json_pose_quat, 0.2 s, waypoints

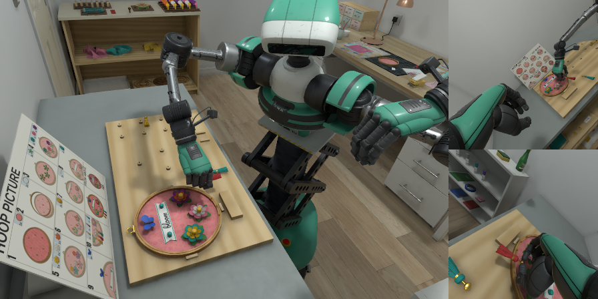R 549 36 882, -1 1 -100, 21 98 0, 1, tips 17 35 106, 19 55 108, 7 45 63, -10 43 56, -22 42 51. L 440 382 1157, 20 -16 -97, -77 59 -26, 12, tips 15 -33 125, 21 -60 125, 4 -60 126, -12 -61 122, -28 -63 109. Base. Camera 969 501 1504, -58 -53 -61, -71 70 6
{"right": {"position": [0.549, 0.036, 0.882], "rotation": [0.007, -0.106, -0.994, -0.002], "gripper": 0.001, "thumb": [0.017, 0.035, 0.106], "index": [0.019, 0.055, 0.108], "middle": [0.007, 0.045, 0.063], "ring": [-0.010, 0.043, 0.056], "little": [-0.022, 0.042, 0.051]}, "left": {"position": [0.440, 0.382, 1.157], "rotation": [0.054, -0.439, 0.889, -0.118], "gripper": 0.012, "thumb": [0.015, -0.033, 0.125], "index": [0.021, -0.060, 0.125], "middle": [0.004, -0.060, 0.126], "ring": [-0.012, -0.061, 0.122], "little": [-0.028, -0.063, 0.109]}, "base": [0.000, 0.000, 0.000]}

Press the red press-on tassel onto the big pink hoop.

{"right": {"position": [0.552, 0.086, 0.880], "rotation": [0.005, -0.171, -0.985, -0.006], "gripper": 0.000, "thumb": [0.018, 0.042, 0.103], "index": [0.020, 0.049, 0.105], "little": [-0.022, 0.042, 0.052]}, "left": {"index": [0.021, -0.060, 0.126], "little": [-0.027, -0.063, 0.109]}, "base": [0.000, 0.000, 0.001]}
